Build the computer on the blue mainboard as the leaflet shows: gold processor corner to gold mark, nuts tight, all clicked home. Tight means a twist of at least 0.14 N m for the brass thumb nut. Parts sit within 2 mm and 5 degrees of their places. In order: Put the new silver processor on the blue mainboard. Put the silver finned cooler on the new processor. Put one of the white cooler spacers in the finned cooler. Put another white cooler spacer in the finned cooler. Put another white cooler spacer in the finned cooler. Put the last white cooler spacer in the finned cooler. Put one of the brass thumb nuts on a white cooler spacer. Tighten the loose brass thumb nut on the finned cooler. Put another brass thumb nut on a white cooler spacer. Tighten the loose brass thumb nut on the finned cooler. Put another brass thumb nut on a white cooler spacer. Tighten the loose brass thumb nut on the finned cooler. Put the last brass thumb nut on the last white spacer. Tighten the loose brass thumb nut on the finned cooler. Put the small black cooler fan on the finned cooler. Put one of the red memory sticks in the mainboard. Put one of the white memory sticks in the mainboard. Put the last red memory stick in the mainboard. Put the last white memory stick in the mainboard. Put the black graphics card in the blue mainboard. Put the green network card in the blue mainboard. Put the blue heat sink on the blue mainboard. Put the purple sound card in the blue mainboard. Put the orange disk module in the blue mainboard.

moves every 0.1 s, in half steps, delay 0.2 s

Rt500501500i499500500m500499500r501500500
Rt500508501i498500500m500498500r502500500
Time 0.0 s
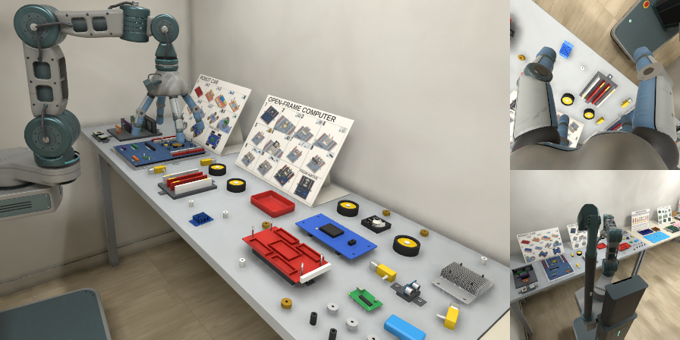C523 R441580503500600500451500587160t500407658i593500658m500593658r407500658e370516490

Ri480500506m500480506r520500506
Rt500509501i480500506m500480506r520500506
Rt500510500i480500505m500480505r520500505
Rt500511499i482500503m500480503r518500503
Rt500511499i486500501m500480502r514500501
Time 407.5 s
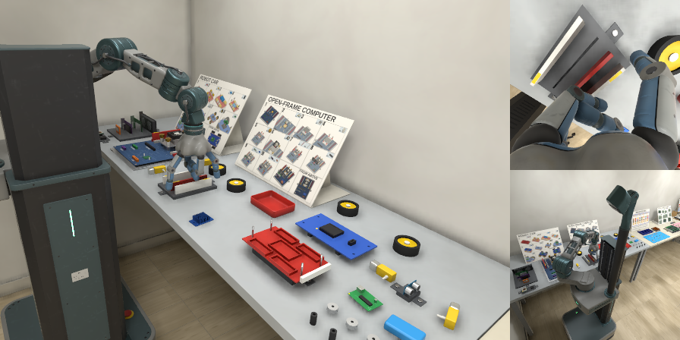C523 R453630528500600500561500420000t500516636i587500658m500480598r413500658e391538553

hold
hold
Rt500498504i497500500r504500500
Rt500494507i481500504r520500504
Rt500495507i480500504r520500504
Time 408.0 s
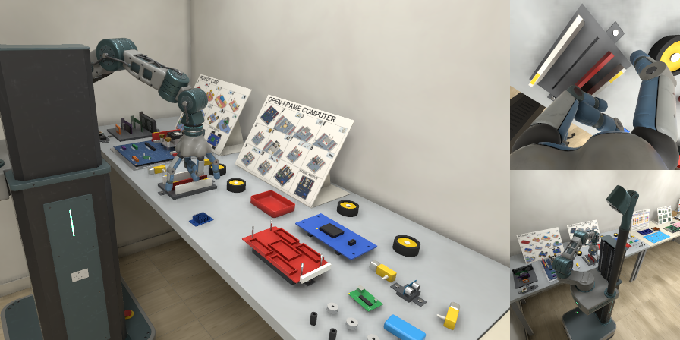C523 R453631528500600500561500420000t500516636i587500658m500480598r413500658e391538553

Ri480500503r520500503
Ri480500502r520500502
Ri480500502
hold
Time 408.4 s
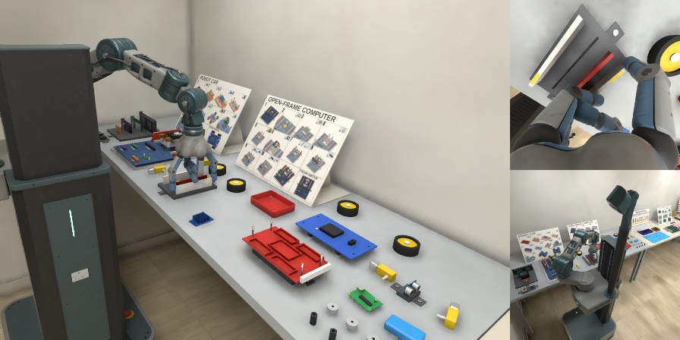C523 R453631528500600500561500420000t500508646i574500661m500478599r427500661e391538553

Rr519500501
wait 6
R500490502
R498474502
R498452502
R497436507500496500500
R493442519500484500500
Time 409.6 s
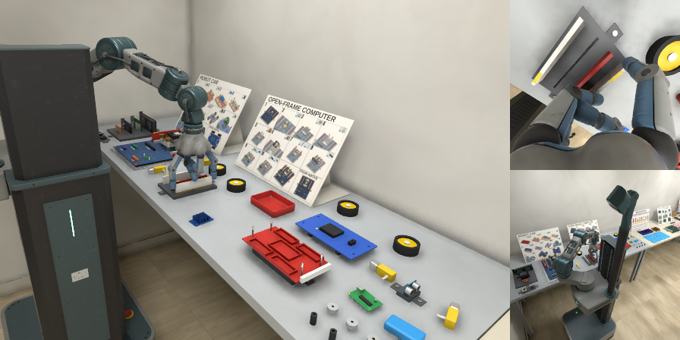C523 R453627529500600500561500420000t500508646i574500661m500478599r427500661e390535554

R485458537500470500500
R477476558500456500500e466484527
R471488573500444500500e460488532
R468494582498438500500
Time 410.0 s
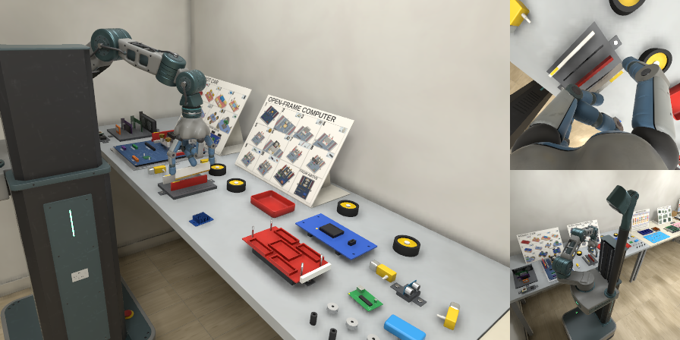C523 R451617533500600500570500428000t500508646i574500661m500478599r427500661e386530556

R466494584498434502500
R467494586500434502500
R466494584500434502500
R466494584500434500500
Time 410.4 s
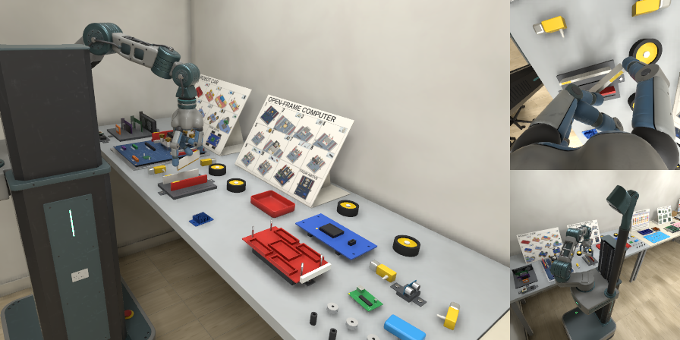C523 R444615552500600499596500472000t500508646i574500661m500478599r427500661e375526566

R467494586500434500500
R467494586500436502500
R466494584500436502500
R466494584500434502500
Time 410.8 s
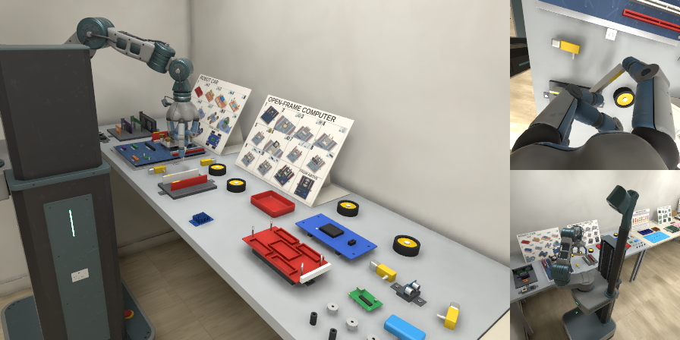C523 R437613571501600499598500521000t500508646i574500661m500478599r427500661e368523573

R466494584502434500500e469502525
R466494584502436500500
R466494584500436502500
R469494586500434500500
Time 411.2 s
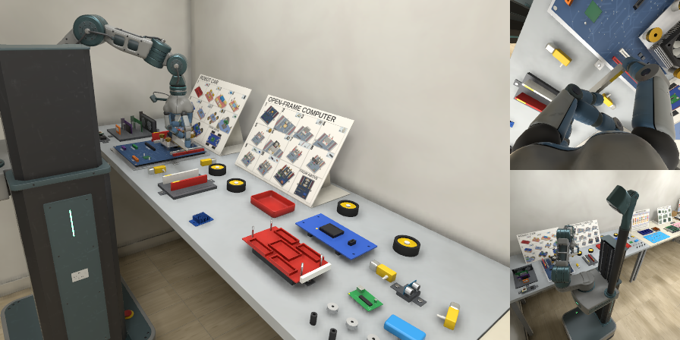C523 R430612589500600500576500565000t500508646i574500661m500478599r427500661e362523579

R469496586500434500500
R466492584500434500500
R466494584500434500500
R466496584500436500500
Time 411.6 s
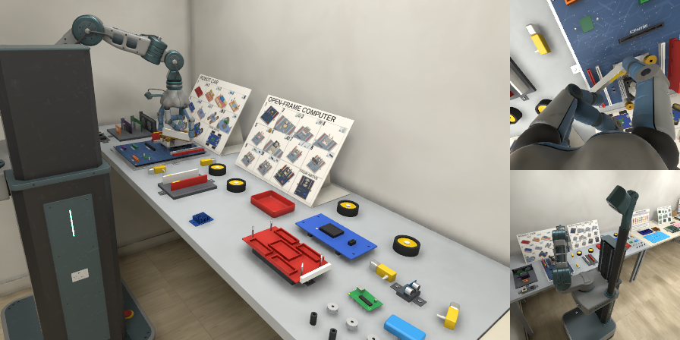C523 R423611607500600500536500593000t500508646i574500661m500478599r427500661e357523586

R466498584500436500500
R467500586502434500500
R466506584502434500500
R469520576500440500500e494524537
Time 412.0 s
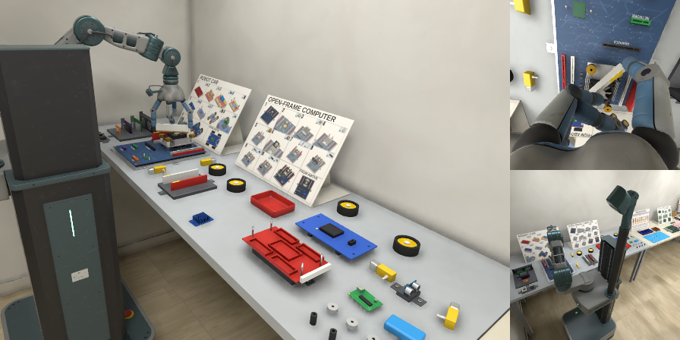C523 R416610626500600500487500599000t500508646i574500661m500478599r427500661e354524594

R474534567500448500500e500530536
R481544549500462500500e503528530
R487544532502476500500e503526520
R492534515502488500500e503516510
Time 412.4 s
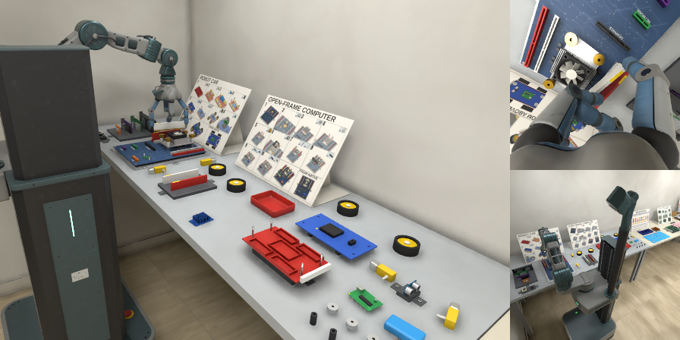C523 R409616641500600499447500585000t500508646i574500661m500478599r427500661e354530602

R497518507502494500500
R500508502
hold
hold
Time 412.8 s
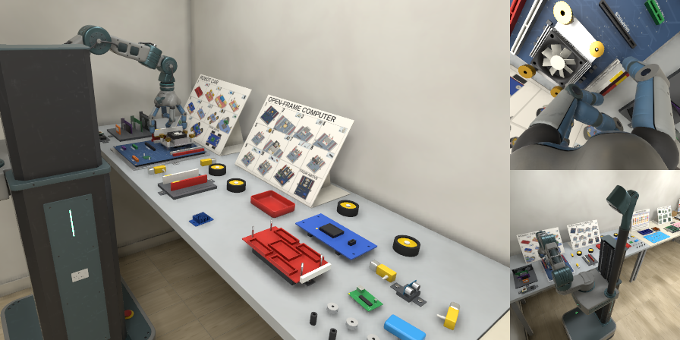C523 R408622645500600500440500580000t500508646i574500661m500478599r427500661e355532603

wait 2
R500502498
R500506498
R500506498500498500500
R498506500
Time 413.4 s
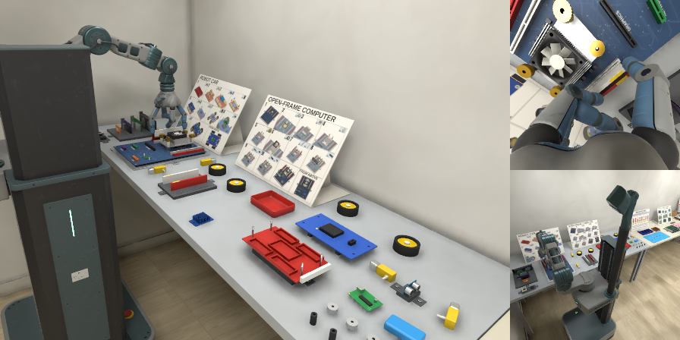C523 R408622645500600500440500580000t500508646i574500661m500478599r427500661e355532603

R498504500
R500502500
hold
hold
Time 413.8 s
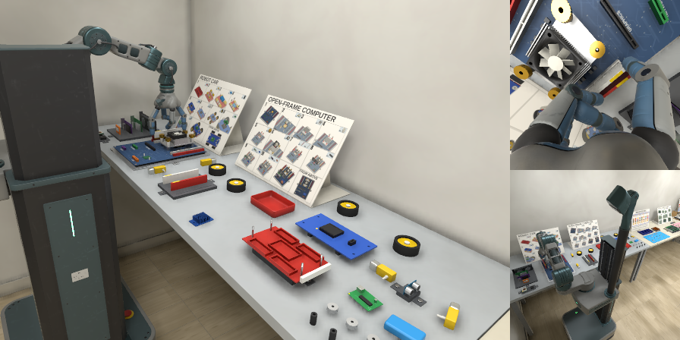C523 R408624644500600500439500579000t500508646i574500661m500478599r427500661e355533603

R500500500
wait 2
R500502500
R500504500
R500506500
R500504500
R500502500
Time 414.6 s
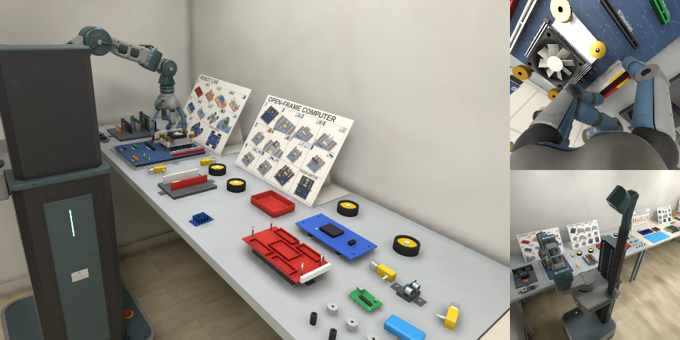C523 R408625645500600500439500579000t500508646i574500661m500478599r427500661e355533603

R500502500
R500504500
R500508500
R500510500
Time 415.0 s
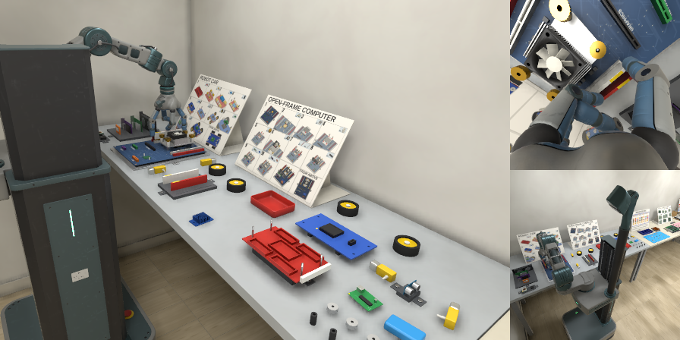C523 R408625645500600500439500579000t500508646i574500661m500478599r427500661e355533603

R500512500
R498512500
hold
R498510500498500500500
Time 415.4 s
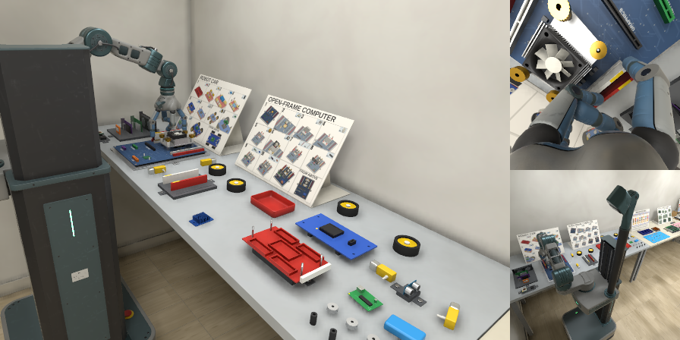C523 R408626645500600500439500579000t500508646i574500661m500478599r427500661e355534603

hold
hold
hold
R500514498
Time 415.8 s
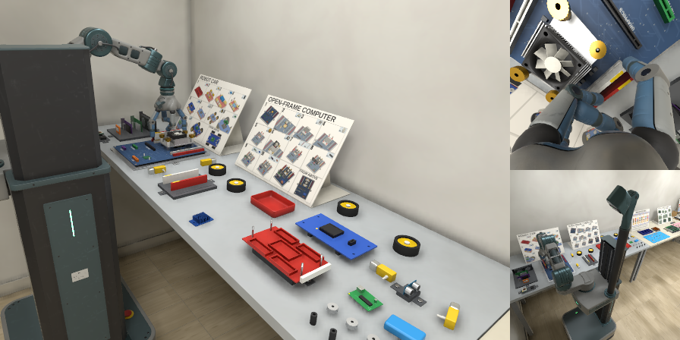C523 R408626645500600500439500579000t500508646i574500661m500478599r427500661e355534604

R500516498
R500522500
R498522500t500504497
R498520500t500505497
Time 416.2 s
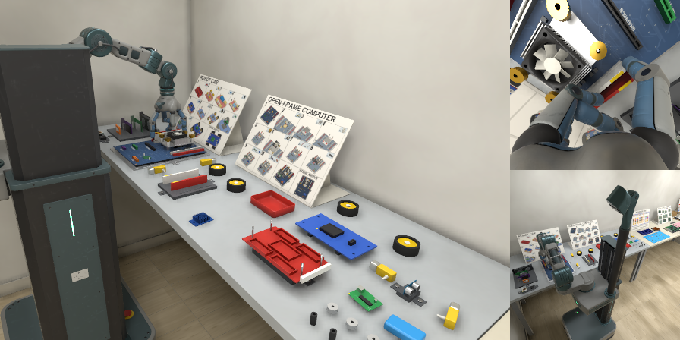C523 R408627644500600500439500579000t500508645i574500661m500478599r427500661e355534604

R500516500t500505497
Rt500505498
R500512498
R500506498
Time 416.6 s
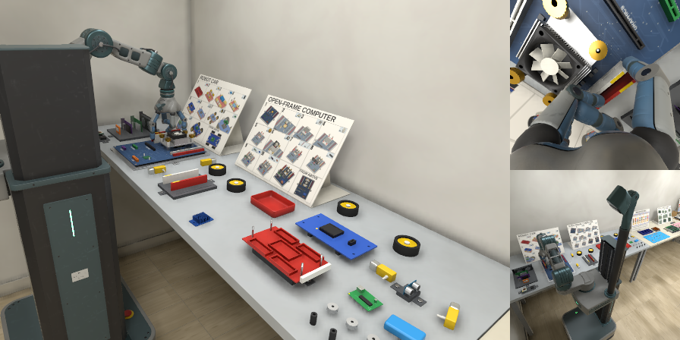C523 R408628645500600500439500579000t500510644i574500661m500479599r427500661e356535604

R500502498
Rt500499500
R500502498
Rt500500499
hold
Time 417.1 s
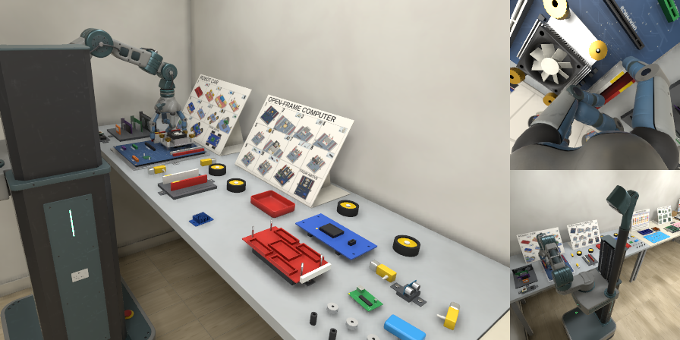C523 R408628645500600500439500579000t500510644i574500661m500479599r427500661e356535604

Rt500502499
Rt500503499
Rt500512489i505500500r495500500
Rt500518479i504500500r496500500
Ri503500501r497500501
R500502500i504500500r498500501
Ri509500498r493500499
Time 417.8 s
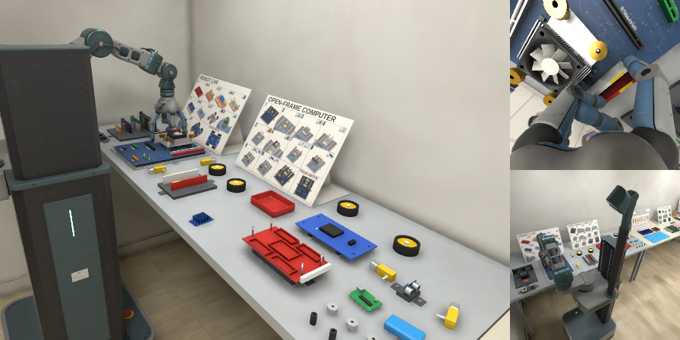C523 R408628644500600500439500579000t500516635i577500661m500480598r424500661e356535604

Ri509500497r490500497
Ri507500497
hold
Ri501500498
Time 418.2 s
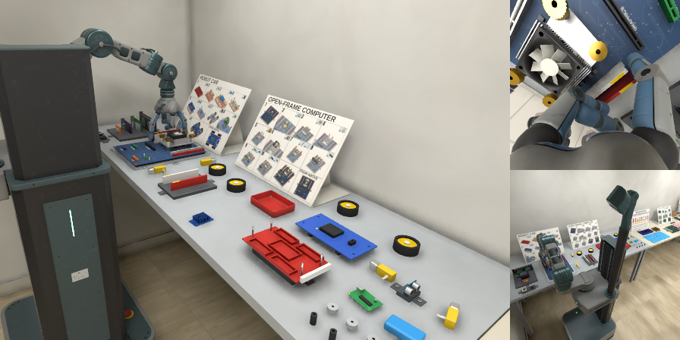C523 R408628644500600500439500579000t500519631i585500660m500481597r417500660e356535604

Rr499500499
hold
hold
R500488498
R501476496
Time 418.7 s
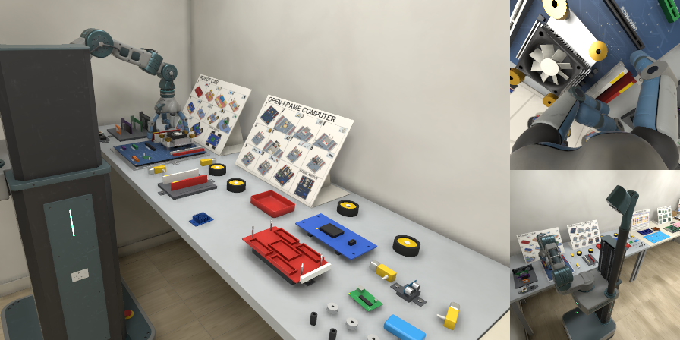C523 R408628645500600500439500579000t500519631i587500657m500481597r413500658e356535604

R506462485
R512454470
R523458440
R533472412
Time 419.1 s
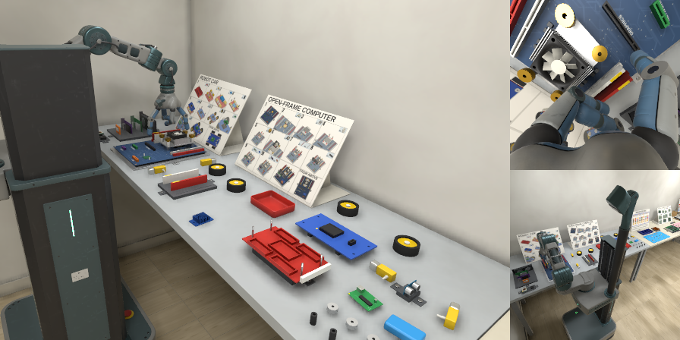C523 R409622642500600500439500579000t500519631i587500657m500481597r413500658e355532603

R541486395e508484448
R543494386e510490446
R543500382
R545500382
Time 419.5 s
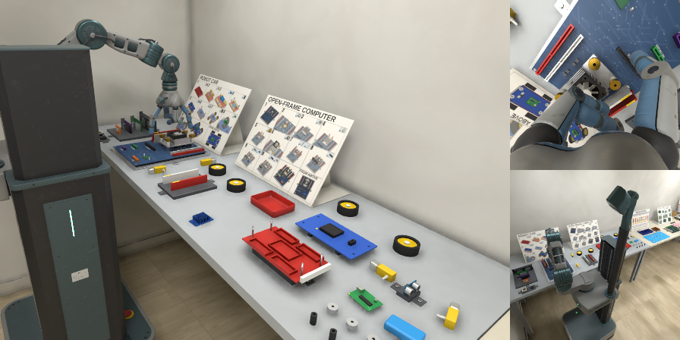C523 R417617620500600500439500579000t500520631i587500657m500481597r413500658e356527590

R545504382
R545504382
R545504382
R545502382
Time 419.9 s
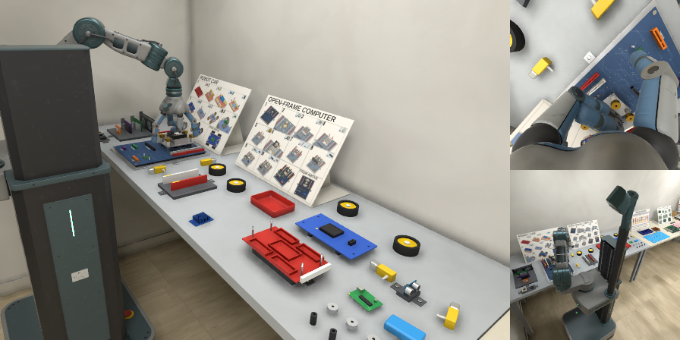C523 R425617597500600500439500579000t500520631i587500657m500481597r413500658e360525583

R543502382
R543504382e534518454
R545504382
R545504384
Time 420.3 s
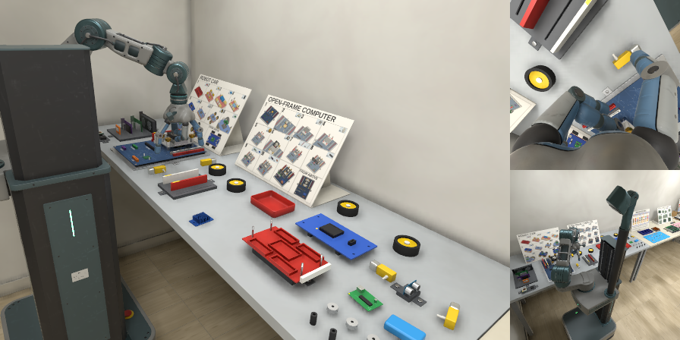C523 R436618569500600500439500579000t500520631i587500657m500481597r413500658e369527570

R544504388
R539504397
R530502417
R523502438
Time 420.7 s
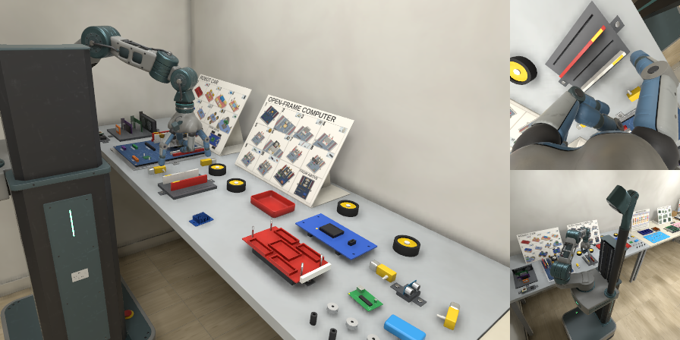C523 R445619544500600500439500579000t500520631i587500657m500481597r413500658e379531561

R514500461
R507502479
R503500491
hold
